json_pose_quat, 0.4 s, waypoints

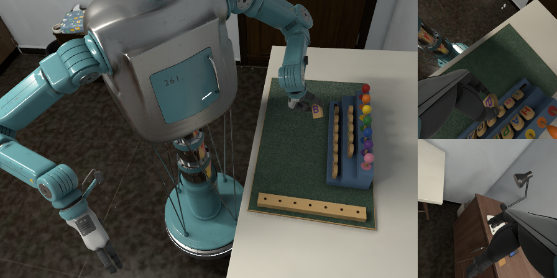R 367 -406 237, 0 0 -100, 100 0 0, 96, tips 15 -12 123, 21 106 124, 4 106 125. L 262 390 155, 41 69 -60, 55 34 76, 19, tips 15 -23 124, 16 -69 125, 7 -45 63. Camera 861 -284 1086, -58 25 -77, 52 84 -12
{"right": {"position": [0.367, -0.406, 0.237], "rotation": [0.000, 0.707, 0.707, 0.000], "gripper": 0.096, "thumb": [0.015, -0.012, 0.123], "index": [0.021, 0.106, 0.124], "middle": [0.004, 0.106, 0.125]}, "left": {"position": [0.262, 0.390, 0.155], "rotation": [0.050, 0.366, 0.816, 0.444], "gripper": 0.019, "thumb": [0.015, -0.023, 0.124], "index": [0.016, -0.069, 0.125], "middle": [0.007, -0.045, 0.063]}}

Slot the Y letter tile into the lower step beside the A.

{"left": {"position": [0.237, 0.466, 0.145], "rotation": [-0.019, 0.573, 0.633, 0.521], "gripper": 0.004, "thumb": [0.016, -0.029, 0.123], "index": [0.016, -0.064, 0.124], "middle": [0.007, -0.045, 0.064]}}
